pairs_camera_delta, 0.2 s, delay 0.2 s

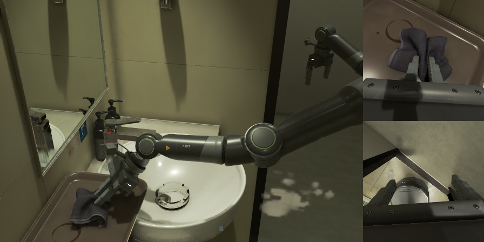R 599 -185 1815, 0 86 52, 82 -30 49, 110. L -224 211 1117, -69 70 18, -30 -50 82, 18. Camera 1704, 0 -86 -52

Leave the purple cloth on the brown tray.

R: position x=+0 y=+0 z=+0 rotation rx=+0.0 ry=+0.0 rz=+0.1 | L: position x=+0 y=+0 z=+1 rotation rx=+0.1 ry=+0.0 rz=+0.1 grip=+27
